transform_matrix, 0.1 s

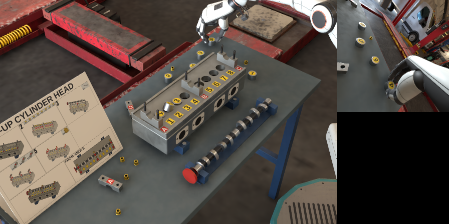R 610 -604 32, 1 -14 -99, 100 -3 2, 27, tips 22 41 177, 34 88 178, 9 89 178, -14 57 86, -30 57 78. Base. Camera 691 1104 1178, 5 -73 -68, -100 -7 0
matrix: 0.034 0.999 0.013 0.610 0.990 -0.031 -0.140 -0.604 -0.139 0.018 -0.990 0.032; gripper: 0.027; thumb: 0.022 0.041 0.177; index: 0.034 0.088 0.178; middle: 0.009 0.089 0.178; ring: -0.014 0.057 0.086; little: -0.030 0.057 0.078
base: 0.000 0.000 0.000

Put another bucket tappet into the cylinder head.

matrix: 0.034 0.999 0.013 0.611 0.990 -0.031 -0.140 -0.599 -0.139 0.018 -0.990 0.037; gripper: 0.012; thumb: 0.023 0.054 0.174; index: 0.033 0.082 0.177; middle: 0.009 0.082 0.176; ring: -0.014 0.058 0.082; little: -0.030 0.058 0.075
